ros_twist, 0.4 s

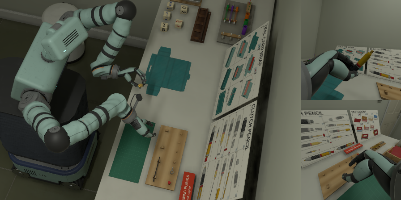R 621 -175 144, 50 44 -75, 53 -84 -14, 16, tips 13 20 105, 13 61 105, 5 37 62. L 518 37 135, 80 -47 -38, -61 -63 -49, 10, tips 13 -28 104, 17 -50 105, 4 -50 105. Base. Camera 791 -1051 1777, -11 52 -84, 97 24 2

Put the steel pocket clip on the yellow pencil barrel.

right_twist: {linear: {x: 0.139, y: -0.189, z: -0.082}, angular: {x: -0.20, y: -0.21, z: -1.06}}
right_gripper: {position: 0.006}
right_thumb: {thumb_x: 0.000, thumb_y: 0.011, thumb_z: 0.000}
right_index: {index_x: 0.000, index_y: -0.011, index_z: 0.000}
right_middle: {middle_x: 0.000, middle_y: 0.000, middle_z: 0.001}
left_twist: {linear: {x: -0.001, y: 0.002, z: 0.002}, angular: {x: 0.00, y: 0.00, z: 0.00}}
left_gripper: {position: 0.000}
left_thumb: {thumb_x: -0.004, thumb_y: 0.002, thumb_z: 0.002}
left_index: {index_x: 0.000, index_y: 0.000, index_z: 0.000}
left_middle: {middle_x: 0.000, middle_y: 0.000, middle_z: 0.000}
cmd_vel: {linear: {x: 0.000, y: 0.000}, angular: {z: 0.000}}
